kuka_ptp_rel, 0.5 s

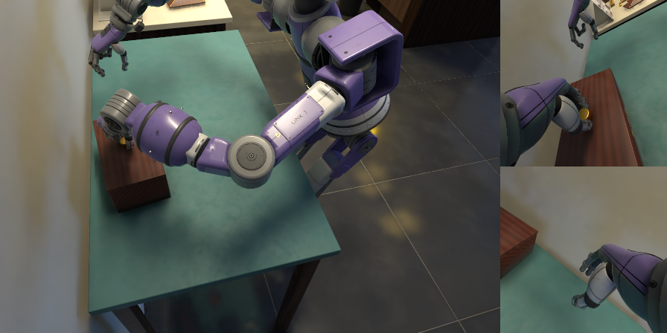R joints 119 66 -97 104 -116 58 -133, 568 -297 152, 0 0 -100, 100 0 0, 51, tips 15 13 124, 24 80 125, 6 80 125, -10 40 66. L joints 96 25 -67 77 84 -65 -22, 583 1 125, -2 -2 -100, -38 93 -1, 20, tips 15 -30 124, 23 -66 125, 6 -65 124, -10 -43 56. Torso joints 427. Base. Camera 537 707 820, -26 -57 -77, -93 37 4

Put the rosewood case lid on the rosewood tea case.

R: GRIP(50.9)
L: PTP_REL {A1 -0.21, A2 0.09, A3 0.01, A4 0.25, A5 -0.12, A6 0.24, A7 -0.06}
L: GRIP(34.3)
L: SET_thumb({thumb_x -0.7, thumb_y 29.0, thumb_z 6.5})
L: SET_index({index_x 1.0, index_y -17.7, index_z 3.0})
L: SET_middle({middle_x 0.0, middle_y -16.4, middle_z 3.2})
L: SET_ring({ring_x 0.0, ring_y 1.0, ring_z 2.1})
